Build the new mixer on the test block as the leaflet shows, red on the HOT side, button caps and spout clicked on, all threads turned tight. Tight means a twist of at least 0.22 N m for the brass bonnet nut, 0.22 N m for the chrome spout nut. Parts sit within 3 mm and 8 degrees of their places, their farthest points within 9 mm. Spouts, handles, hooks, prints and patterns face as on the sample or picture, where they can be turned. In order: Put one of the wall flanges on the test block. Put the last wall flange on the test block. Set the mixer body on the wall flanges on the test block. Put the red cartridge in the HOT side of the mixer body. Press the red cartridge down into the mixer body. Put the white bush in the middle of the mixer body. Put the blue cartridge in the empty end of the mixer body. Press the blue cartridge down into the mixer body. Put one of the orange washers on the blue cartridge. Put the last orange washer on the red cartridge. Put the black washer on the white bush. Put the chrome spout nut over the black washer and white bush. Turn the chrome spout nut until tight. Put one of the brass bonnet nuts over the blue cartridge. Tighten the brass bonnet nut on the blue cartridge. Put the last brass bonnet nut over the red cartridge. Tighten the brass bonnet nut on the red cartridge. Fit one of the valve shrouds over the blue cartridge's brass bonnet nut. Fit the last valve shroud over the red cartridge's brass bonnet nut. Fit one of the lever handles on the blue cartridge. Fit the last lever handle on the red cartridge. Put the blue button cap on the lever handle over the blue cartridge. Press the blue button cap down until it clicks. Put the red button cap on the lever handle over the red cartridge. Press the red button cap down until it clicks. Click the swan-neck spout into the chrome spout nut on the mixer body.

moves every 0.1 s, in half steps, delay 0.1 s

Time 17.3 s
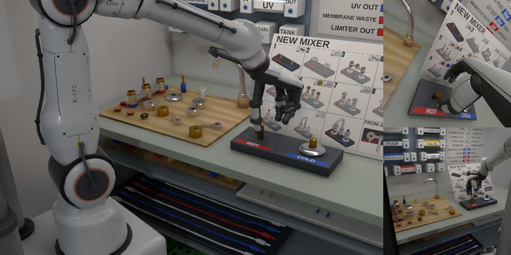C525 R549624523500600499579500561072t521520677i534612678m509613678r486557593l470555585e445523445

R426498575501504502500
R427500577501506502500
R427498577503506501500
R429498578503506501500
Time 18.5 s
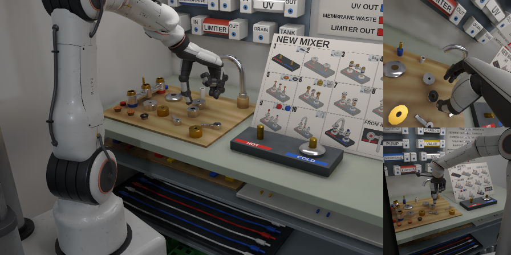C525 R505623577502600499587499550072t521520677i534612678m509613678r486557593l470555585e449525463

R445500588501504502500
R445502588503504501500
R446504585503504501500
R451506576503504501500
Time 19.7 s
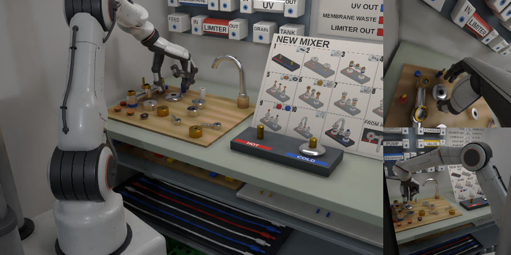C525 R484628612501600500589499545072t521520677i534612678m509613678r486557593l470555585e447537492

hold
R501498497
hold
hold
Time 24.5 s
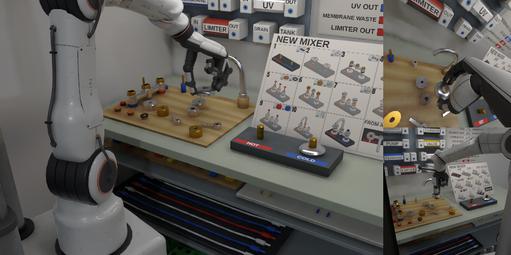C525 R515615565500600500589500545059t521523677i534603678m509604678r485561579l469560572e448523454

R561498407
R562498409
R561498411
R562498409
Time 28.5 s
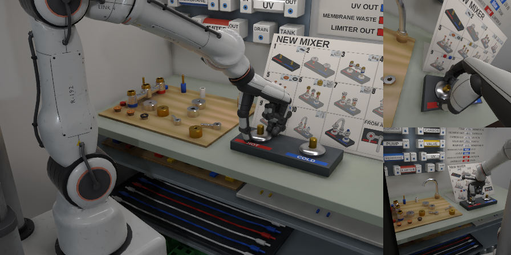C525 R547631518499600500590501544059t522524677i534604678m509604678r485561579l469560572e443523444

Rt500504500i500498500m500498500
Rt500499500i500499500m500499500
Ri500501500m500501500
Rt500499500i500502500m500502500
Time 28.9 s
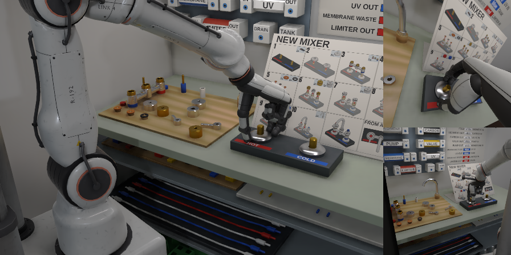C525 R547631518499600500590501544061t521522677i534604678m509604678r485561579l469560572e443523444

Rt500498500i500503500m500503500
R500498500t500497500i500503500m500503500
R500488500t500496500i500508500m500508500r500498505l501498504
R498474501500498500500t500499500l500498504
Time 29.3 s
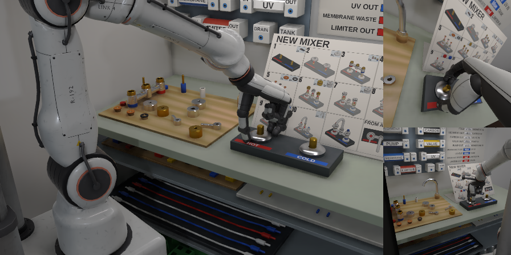C525 R547630518499600500590501544068t521519677i534608678m509608678r485560580l469559573e443523444

R487456511500490500500t500501500i500504500m500504500r500497510l501497508
R476446523500482500500t500505500i500496500m500496500r500498511l501498509
R463454538500472500500t500510500i500489500m500490500
R454472547500464500500t500512500i500488500m500489500
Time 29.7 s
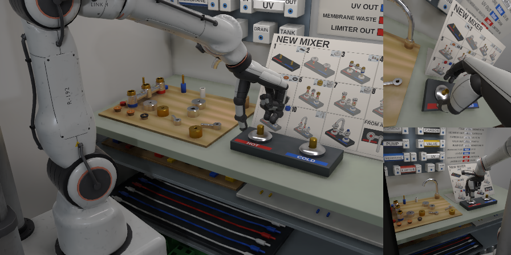C525 R542620523499600500583501556063t521523677i534608678m509608678r486557593l469556583e440523441

R450486552501462502500t500505500i499499500m500499500r501500500
R450492552501464502500t500499500i499499500m500499500r501500500
R450498552503462501500t500503500i500498500m500497500
R450500552503462501500t500503500m500497500r499500500
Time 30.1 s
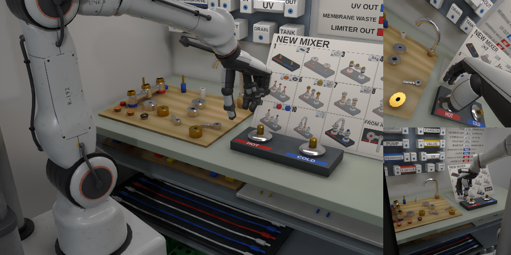C525 R531618534500600499564501577053t521528677i533603678m509603678r487557593l470556584e440523441

R452500551502462504500t500502500i500498500
R449500550502462504500t500502500i500499500m500499500
R449500550504462503500t500506499i500497500m500497500r500500498l501500498
R450498552503464501500t500502500i500499500m500499500r501500500l501500500
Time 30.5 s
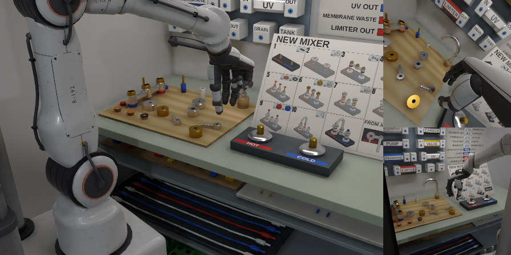C525 R520618545500600499539501592046t522533677i534599678m509600678r486557593l470556584e443523444

R452500551501464502500i500501500r500500501
R450500552502462504500
R451500549502462504500i500501500
R451500549503462501500t500499500
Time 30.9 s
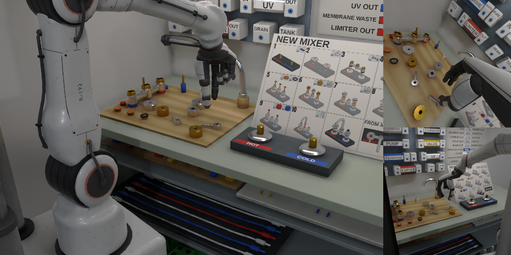C525 R510618557500600498512502599045t521534677i534600678m509600678r486557594l470556584e448523449

R449500550503462501500
R450500552502462504500
R452500551502464504500
R451500549501464502500
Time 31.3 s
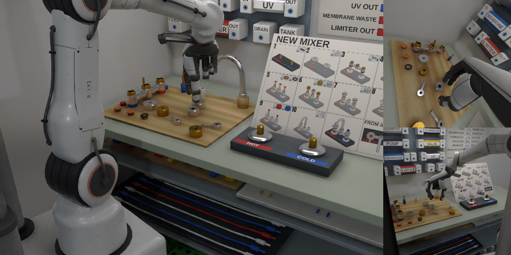C525 R499618568500600499483501599046t521533677i534600678m509600678r486557594l470556584e452524457

R449500550501462502500
R451500549501462502500
R451500549501464502500
R451498549501464502500
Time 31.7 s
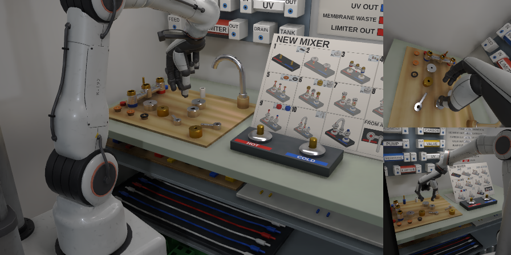C525 R488618579500600498456502590046t521533677i534600678m509600678r486557594l470556584e457527467

R451500549501462502500
R451500549502464504500
R451500549502464504500
R453498548501464502500
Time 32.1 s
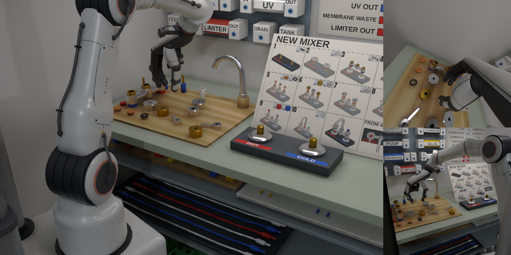C525 R478618591500600498432501574046t521533677i534600678m509600678r486557594l470556584e460532480

R453498550501462502500
R453498548503464501500
R453498548503464501500
R455498545501466502500
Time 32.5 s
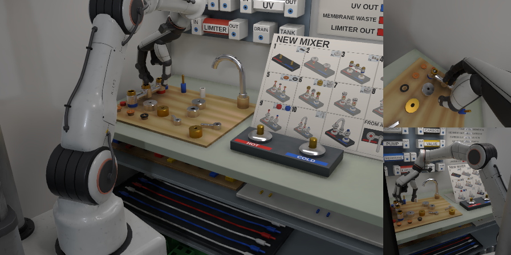C525 R467618602500600499414501551046t521533677i534600678m509600678r486557594l470556584e462541494

R461500538501472502500
R468498530500478500500
R480496519500484500500
R487498511501492502500
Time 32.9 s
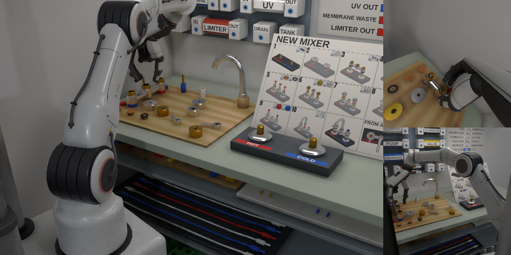C525 R460618610500600498406501535046t521533677i534600678m509600678r486557594l470556584e462551505

R495498503501496502500
hold
R500498500
hold
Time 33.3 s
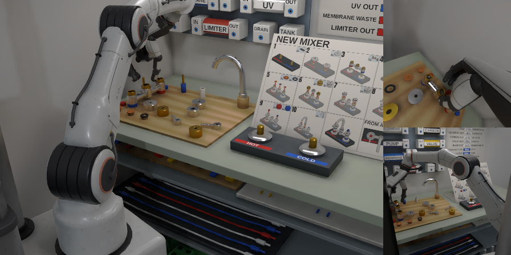C525 R459618611500600499406500533046t521533677i534600678m509600678r486557594l470556584e462552507

R501498497
hold
hold
hold
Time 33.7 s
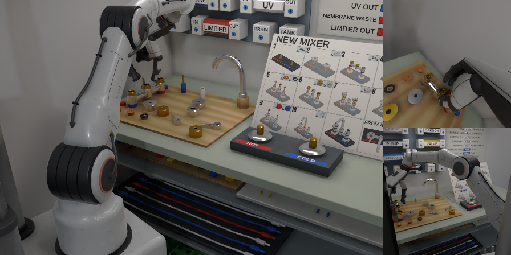C525 R460618611500600499406500533046t521533677i534600678m509600678r486557594l470556584e462552507

R500496496
hold
hold
hold
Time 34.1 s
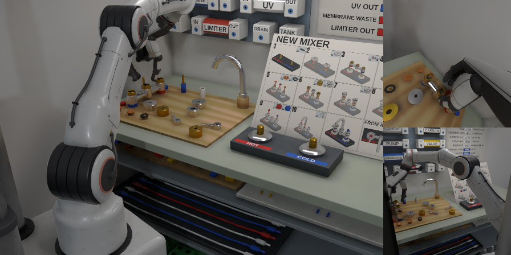C525 R460618611500600499406500533046t521533677i534600678m509600678r486557594l470556584e462552506

R501510497
R502524499
R502538499
R500542500
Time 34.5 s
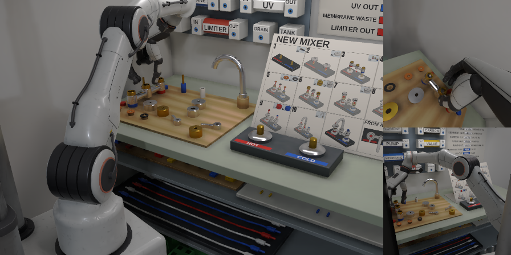C525 R460623611500600498406500533046t521533677i534600678m509600678r486557594l470556584e463552507

R499534498
R499516498
R500506496
R500502496
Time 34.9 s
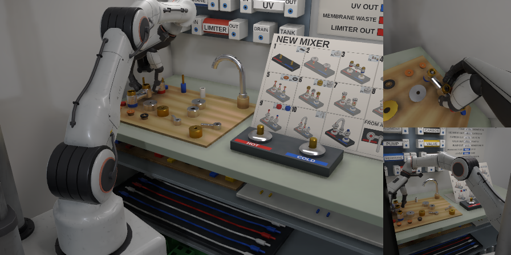C525 R460628611500600498406500533046t521533677i534600678m509600678r486557594l470556584e463553507

hold
hold
Rt500504500i500497500m500497500
Rt500506500i500495500m500495500
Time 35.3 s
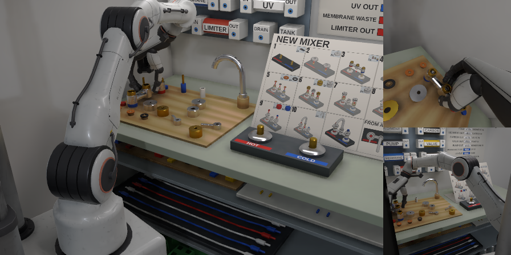C525 R460628611500600499406500533045t521533677i534600678m509600678r486557594l470556584e463553507

Ri500495500
Rt500505500i500495500m500495500
Rt500505500i500495500m500495500
Rt500505500i500495500m500495500
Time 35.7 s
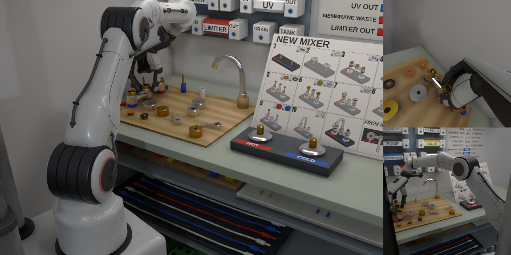C525 R460628611500600499406500533031t522540677i534593678m509593678r486557594l470556584e463553507

Rt500505500i500495500m500495500
Rt500499500i500495500m500495500
Rt500502500i500499500m500499500
Rt501515496i499494498m500495498r500500498l500500499
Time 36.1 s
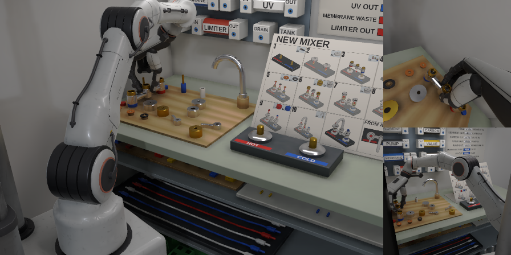C525 R460628611500600499406500533027t522541677i534589679m509589678r486557594l470556584e463553507

Rt502529491i498489496m500490495r500500496l500500496
Rt503536486i497484494m499485493r500500496l501500496
R499498498t503534487r500500496l501501496
Rt504534487i497483494m499484493r500500496l501501496
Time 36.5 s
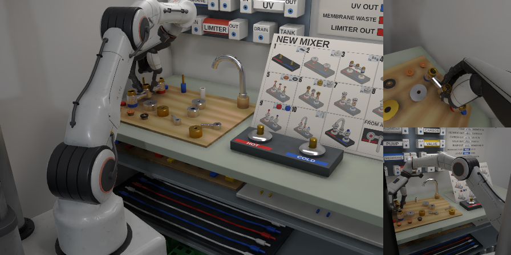C525 R460629611500600499406500533022t522545676i534589678m508589678r486557589l470556580e463553507

Ri497482494r500501496
Rt503533488r500501496l500501497
Rr500501496l500501497
R499496498
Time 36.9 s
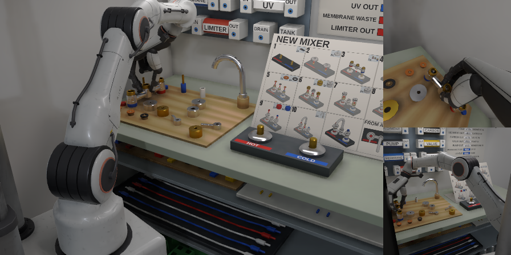C525 R460629611500600498406500533022t522545676i534589678m508589677r486558584l469558576e463553507

R499486498r500501496l500501497
R500470496502502499500
R504444491502508499500
R510424484500514500500r499502499l500501499
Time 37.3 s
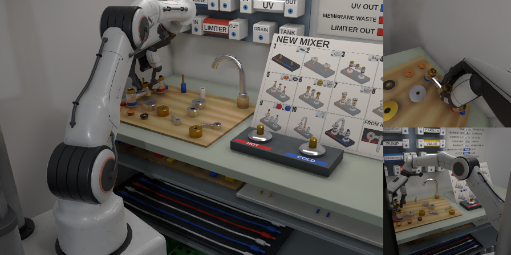C525 R460624610500600499406500535022t522545676i534588678m508589678r486558581l469559573e462551506

R515424477500524500500
R520440468502532499500
R522456464502534499500r500502499
R524468463500536500500
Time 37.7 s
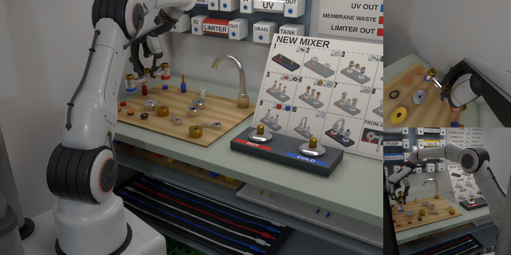C525 R464611605500600499416501555022t522545676i534588678m508589678r486560580l469560573e461540494

R523478466500536500500
R523482466502536499500
R525484465502536499500
R524488463500536500500
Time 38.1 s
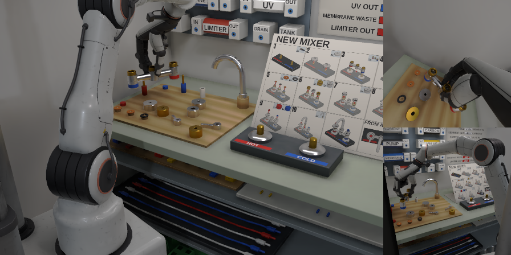C525 R470608598500600499435500576022t522545676i534588678m508589678r486561580l469560572e458532480

R523492466499536498500
R523492466501536497500
R523492466502536499500
R523492466502534499500
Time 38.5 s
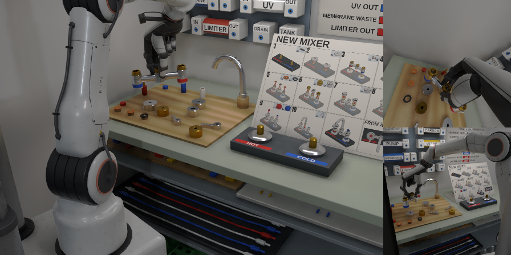C525 R475608591499600500459500591022t522545676i534588678m508589678r486561580l469560572e454527469

R523494466499534498500
R523494466499536498500
R523494466499536498500
R526494467499536498500
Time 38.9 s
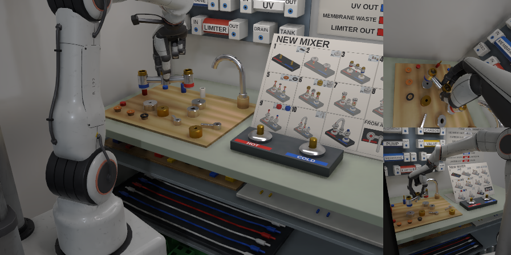C525 R480608584500600499486501599022t522545676i534588678m508589678r486561580l469560572e450524459

R526492467501536497500
R526492467501534497500
R524494468499534498500
R526496467499536498500
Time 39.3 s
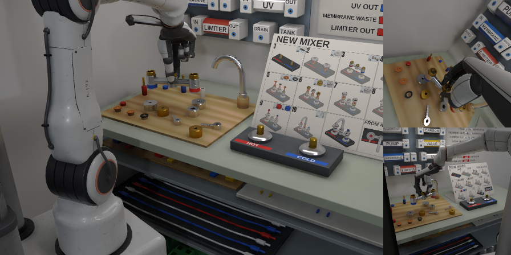C525 R486608577500600500513500599022t522545676i534588678m508589678r486561580l469560572e446523451

R527494469499536498500
R527492469498536496500
R527494469498536496500
R527494469499536498500
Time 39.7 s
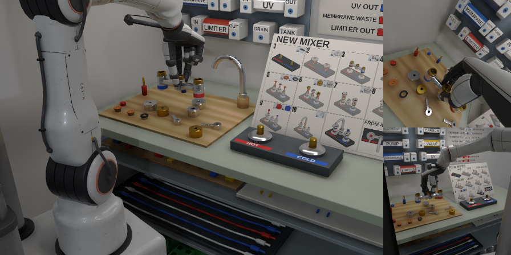C525 R492608570500600500540500592022t522545676i534588678m508589678r486561580l469560572e443523445

R527494469499536498500
R527494469496536497500
R527494469496536497500
R528494470499536498500
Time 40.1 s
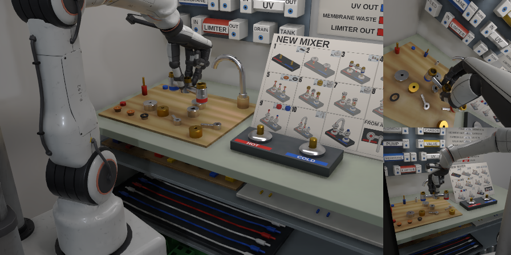C525 R498608564500600499564500577022t522545676i534588678m508589678r486561580l469560572e442523441

R530494470499536498500
R530496470496536497500
R530494471496536497500
R529494472497536499500
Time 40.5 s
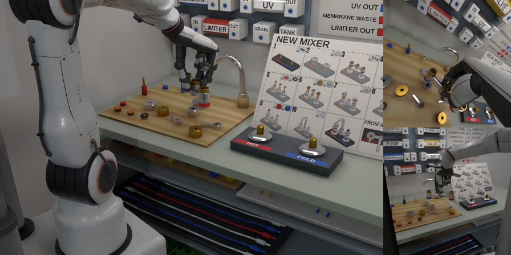C525 R504608558501600499583500556022t522545676i534588678m508589678r486561580l469560572e442523441

R530494470497536499500
R530496470496536497500
R529496472496536497500
R529494472497536499500
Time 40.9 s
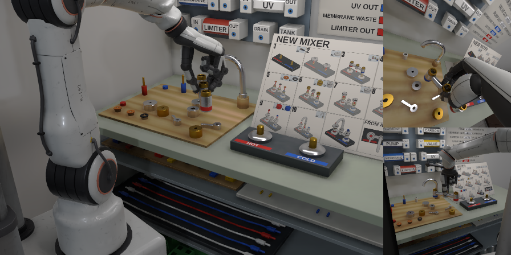C525 R510608551501600499595500531022t522545676i534588678m508589678r486561580l469560572e443523443

R530494471497536499500
R530496471497538499500
R530496471497538499500
R530494471497536499500
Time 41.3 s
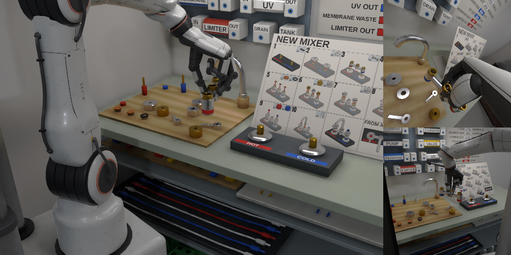C525 R516608546500600499600500503022t522545676i534588678m508589678r486561580l469560572e444523446

R530494471497536499500
R530494471497536499500
R529496472497536499500
R530496471497536499500
